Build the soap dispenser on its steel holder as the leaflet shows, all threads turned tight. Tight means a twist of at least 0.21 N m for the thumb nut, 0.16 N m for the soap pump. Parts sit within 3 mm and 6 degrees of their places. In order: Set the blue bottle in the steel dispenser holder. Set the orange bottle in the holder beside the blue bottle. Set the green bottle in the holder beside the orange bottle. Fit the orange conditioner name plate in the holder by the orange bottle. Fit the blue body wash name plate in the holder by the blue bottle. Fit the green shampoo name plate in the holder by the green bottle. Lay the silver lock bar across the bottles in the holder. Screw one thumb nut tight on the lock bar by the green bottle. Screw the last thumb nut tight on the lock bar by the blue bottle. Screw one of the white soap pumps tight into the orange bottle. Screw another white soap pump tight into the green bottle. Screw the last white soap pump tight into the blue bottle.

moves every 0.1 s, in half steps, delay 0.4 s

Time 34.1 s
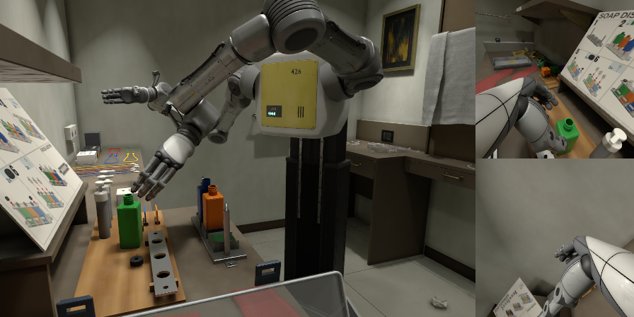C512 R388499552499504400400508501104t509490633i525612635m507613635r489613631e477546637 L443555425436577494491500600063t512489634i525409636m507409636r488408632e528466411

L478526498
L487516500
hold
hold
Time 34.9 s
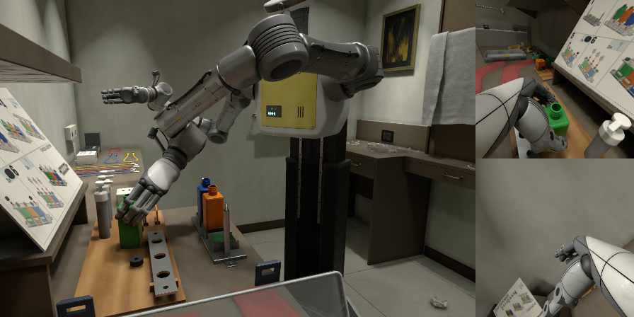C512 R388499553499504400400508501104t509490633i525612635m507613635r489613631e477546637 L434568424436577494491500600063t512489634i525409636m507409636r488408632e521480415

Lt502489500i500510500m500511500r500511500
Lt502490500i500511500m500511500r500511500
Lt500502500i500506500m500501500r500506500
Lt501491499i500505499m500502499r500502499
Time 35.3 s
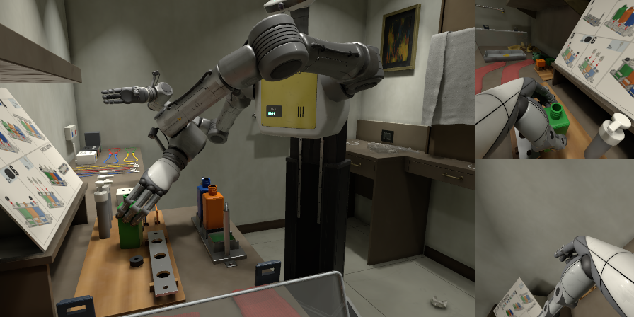C512 R388499553499504400400508501104t509490633i525612635m507613635r489613631e477546637 L434568424436577494491500600050t513482634i525415636m506416636r489415632e521480415

Lt503471492i499512496m500506497r500504499
Lt505454483i498521493m500513495r500506498
Lt506453481i498525492m500514495
Lt506453481i497527491m499516495
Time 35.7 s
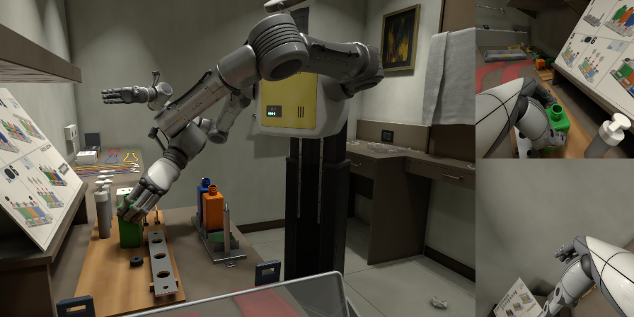C512 R388499553499504400400508501104t509490633i525612635m507613635r489613631e477546637 L434568424436577494491500600043t513481634i525423636m507422636r488423632e521479415

Lt505454481
Lt505454481
Lt505454481
Lt505455482i499527492
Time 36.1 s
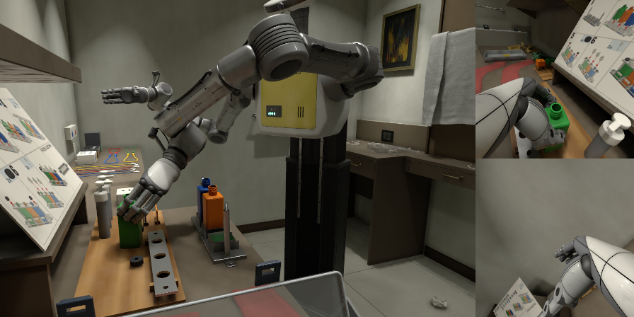C512 R388499553499504400400508501104t509490633i525612635m507613635r489613631e477546637 L434568424436577494491500600039t514477634i525422635m507422635r488422632e521480415

L503486500t505455482
L503466500t505456482i498526492
L506452499499506502500t505457483m500515495
L513454497499514502500t504458484i498525493r500506499
L522460492500524500500t504458484
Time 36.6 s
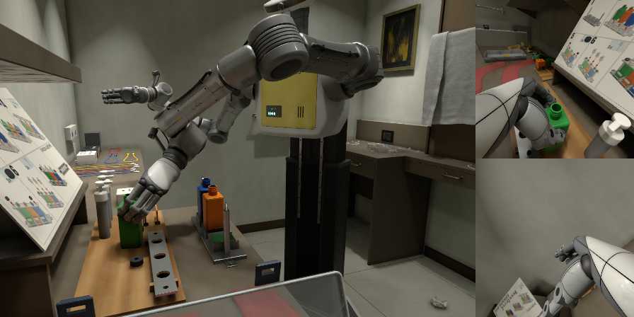C512 R388499553499504400400508501104t509490633i525612635m507613635r489613631e477546637 L434568424436577494491500600039t514478634i524422635m506422635r488422631e521480415

L531466484500532500500t504458484i498524493
L539470481500538500500t504459485m500514496
L545476483500542500500t504459485
L551482485501542498500t504460485
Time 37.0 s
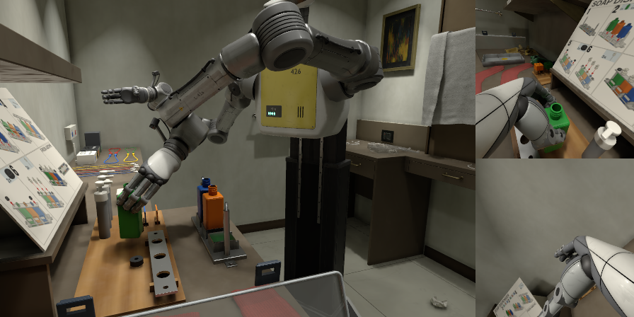C512 R388499553499504400400508501104t509490633i525612635m507613635r489613631e477546637 L435559424436576498497500600040t514478634i525422635m506422635r488422632e526471411

L554484488503540500500t504460485e575468463
L557486488502540501500t504460485i498523493e572470469
L557488491500542500500t504460485e573474472
L562492492500542500500t504460486
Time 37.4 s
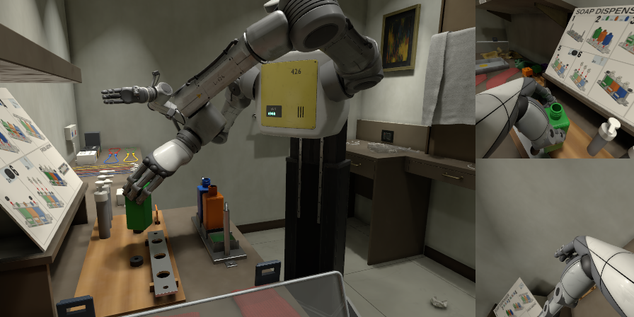C512 R389499552499504400400508501104t509490633i525612635m507613635r489613631e477546637 L443554422438577515525501597040t514478634i525422636m507422635r488422632e541464402

L565494494500540500500t504460485e580490473
L568496494501540498500t504460485e581500474
L569496498501540498500t503460485e578500479
L571498499500540500500t504459485e568494487
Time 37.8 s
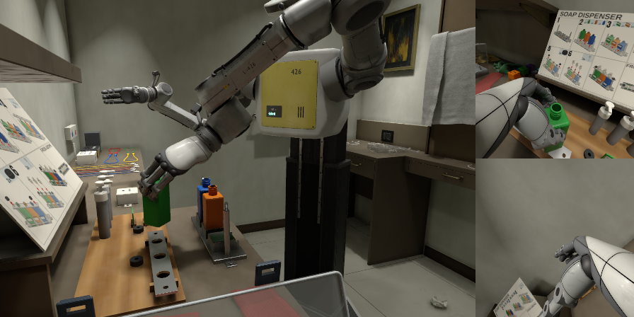C512 R388499553499504400400508501104t509490633i525612635m507613635r489613631e477546637 L454552420445577533552500586040t514478634i525422635m507422635r488422632e557458395

L572502500500542500500t504459485i498524493e555486494
L576506503500542500500t504459485
L576510506500540500500t503459485
L566518505501538498500t503459485i498523493
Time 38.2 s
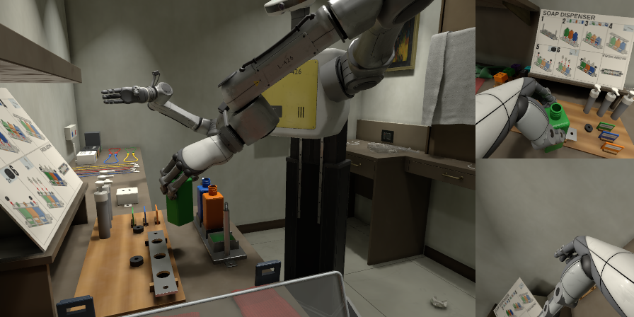C512 R389499552499504400400508501104t509490633i525612635m507613635r489613631e477546637 L467551420455577546571500570040t514478634i525422635m507422635r488422632e570458392

L544524503501532498500t503459485e482490506
L524522499501522498500t503460485e472496505
Lt503459485r501506498e482498503
L503502500500502500500t503459485
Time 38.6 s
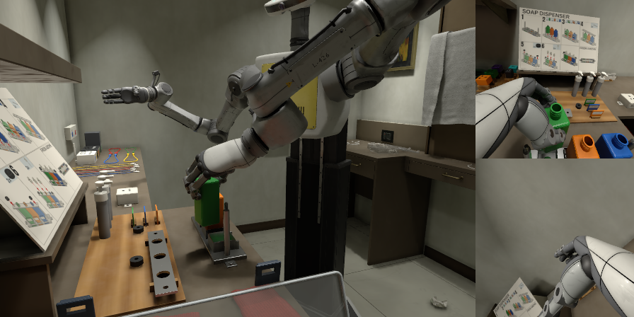C512 R389499553499504400400508501104t509490633i525612635m507613635r489613631e477546637 L484553422472577557590500544040t514478634i525422635m507422635r488422632e580454391

Lt503459485
Lt503459485
L501508498t503459485r500505499
L498526499t503459485
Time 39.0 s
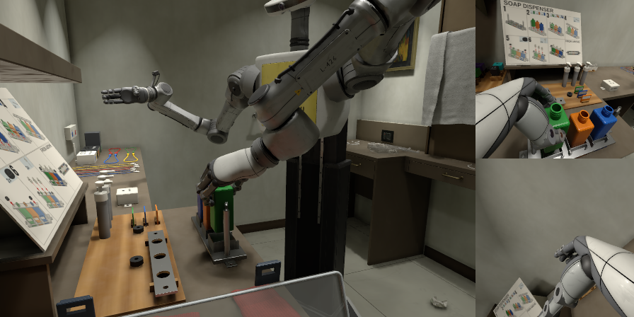C512 R388499552499504400400508501104t509490633i525612635m507613635r489613631e477546637 L489557422480577561595500532040t514478634i524422635m507422635r489422631e578454392

L500540500498500499500t503459485m499514496
L503542500t503459485
L503534500500500500500t503459485
L503524500t503459485
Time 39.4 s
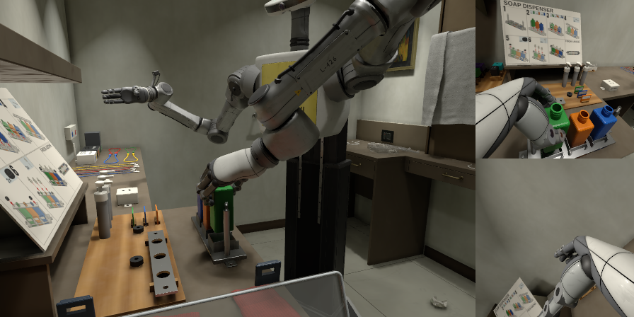C512 R389499553499504400400508501104t509490633i525612635m507613635r489613631e477546637 L489557422480577561595500532040t514478634i524422635m507422635r489422631e578454391

L503514500t503459485
Lt503459485
Lt503459485
Lt503459485
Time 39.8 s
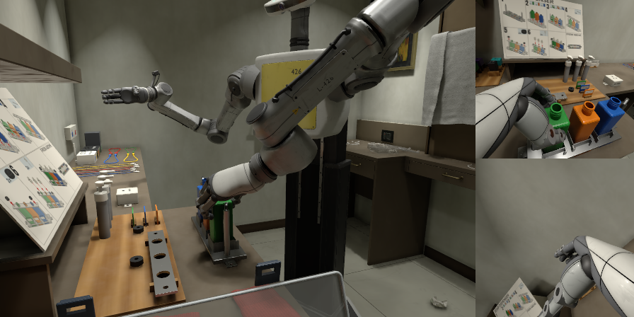C512 R388499552499504400400508501104t509490633i525612635m507613635r489613631e477546637 L488566422481577560595499532040t514478634i524422635m506422636r489422631e576463389

Lt503459485
Lt501478495i499512498m500507498r500503500
Lt500499500i500501500m500501500r500501500
Lt500501500i500499500m500499500r500499500
hold
Lt500499500i500499500m500499500r500498500
Lt500500499i500499500m500499500
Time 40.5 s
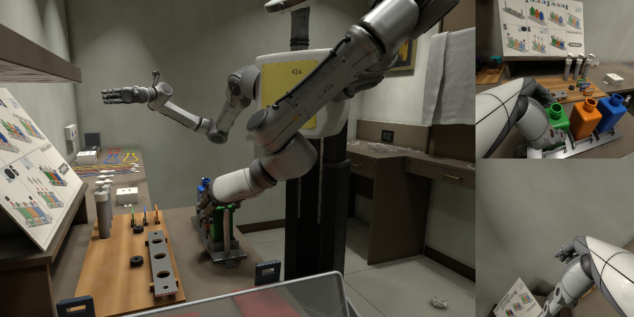C512 R388499553499504400400508501104t509490633i525612635m507613635r489613631e477546637 L488567422481577560595499532041t514478634i524422636m506421636r489421632e576463389

Lt500503500i500495500m500495500r500495500
Lt499507500i500492500m500492500r500492500
Lt499508500i500491500m500491500r500491500
Lt499504500i500495500m500495500
Li500499500m500499500r500498500
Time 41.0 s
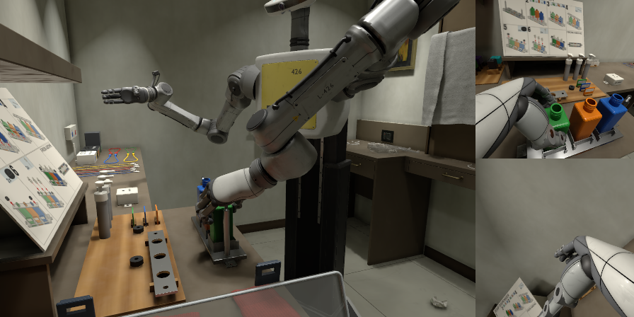C512 R388499553499504400400508501104t509490633i525612635m507613635r489613631e477546637 L488567422480577560595499532045t513481634i525419636m506419636r489419631e576463389

hold
Lt500499500r500501500
hold
hold
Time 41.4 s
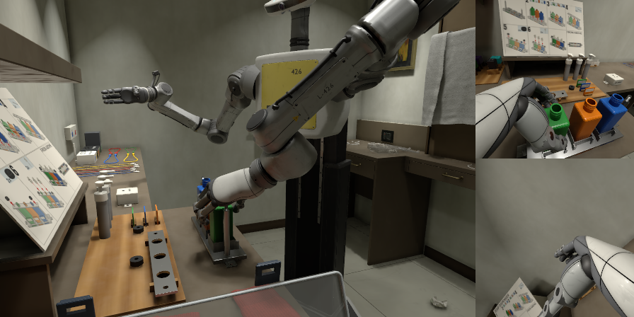C512 R388499553499504400400508501104t509490633i525612635m507613635r489613631e477546637 L488567422481577560595499532061t512488634i525411636m506411636r489410632e576463389

L507482488
L513462472
L517442454
L519430449
L520426444
L521430447
L516442456
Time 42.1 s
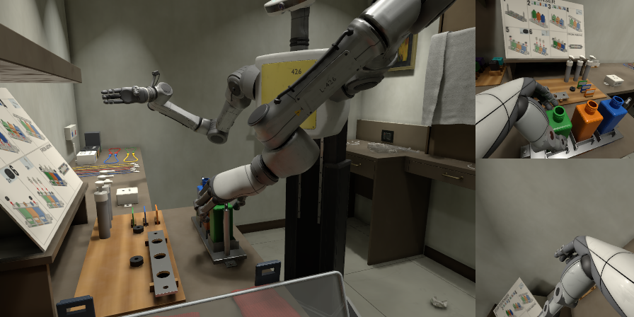C512 R388499552499504400400508501104t509490633i525612635m507613635r489613631e477546637 L490562418480577560595499532060t512487634i525411636m506411636r489411632e578456391

L511458468
L508478484
L505492494
hold
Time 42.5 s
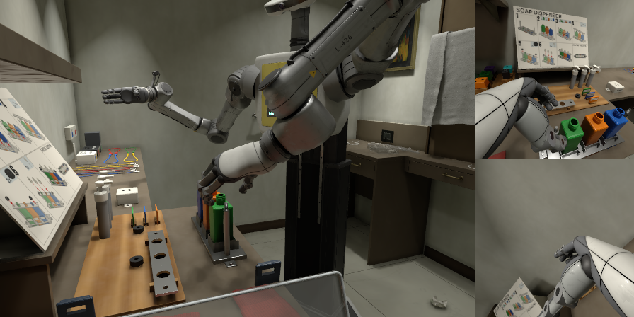C512 R389499553499504400400508501104t509490633i525612635m507613635r489613631e477546637 L493550408480577560595499532060t512487634i525411636m506411636r489411632e580446394

hold
hold
hold
Lt500501500i500499500m500501499
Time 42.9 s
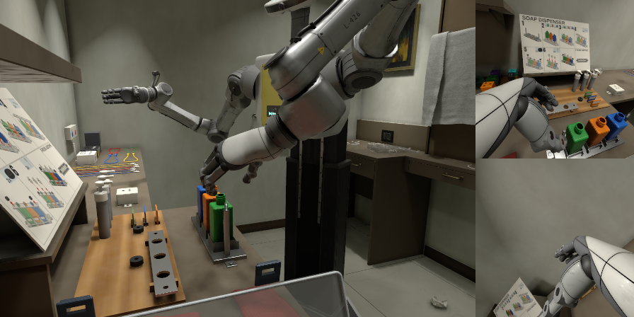C512 R388499553499504400400508501104t509490633i525612635m507613635r489613631e477546637 L494544404480577560595499532060t512487634i525411636m506411636r489411632e581442396

Lt499505501i498493501m499512495r500507498
Lt498514501i496485501m499532478r499526488
Lt497519500i494481499m500538458r500544463
Lt498517498i494485497m501526454r500536448
Lm501510473r502517459
Li498497499m501502490r501501479
Lm500500495r501499492
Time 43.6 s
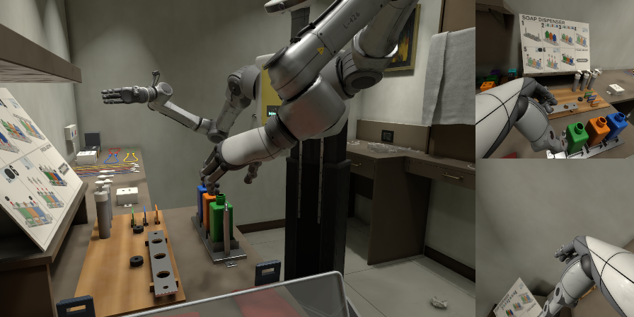C512 R388499553499504400400508501104t509490633i525612635m507613635r489613631e477546637 L494544404481577560595499532062t511493635i523403637m506427628r488422628e581442396

hold
Lr500500498
L500488503500494500500t501495501i500503501
L495468509497484500500t502491501i500507501
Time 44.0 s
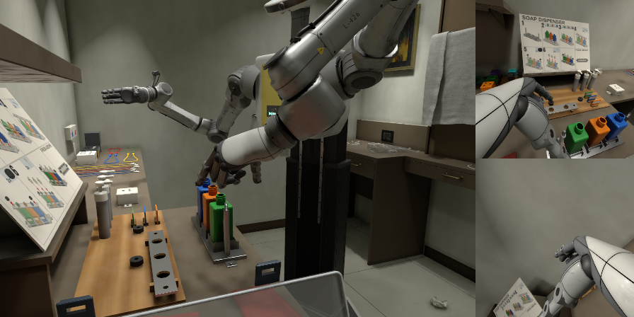C512 R388499553499504400400508501104t509490633i525612635m507613635r489613631e477546637 L494544404481577560595499532073t509510633i517388634m507454584r489457575e581442396

L475458518497474500500t502489501i500510501
L444460529496466499500t502490500i500510500
L421474538497462497500t502490500i500509500
L412490544497460497500t502491500i500510500
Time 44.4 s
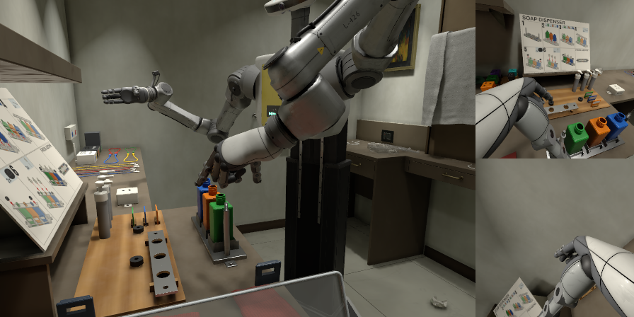C512 R388499552499504400400508501104t509490633i525612635m507613635r489613631e477546637 L494543404479577560594499535070t509507634i516389635m506453580r489456572e583439397

L416502547497460497500t501496500i500505500
L428510549496460499500t501497500i500504500
L437514554496460499500t500501500i500501500
L443518556497458500500t500489499i500512499m500500498r500500498e432566488
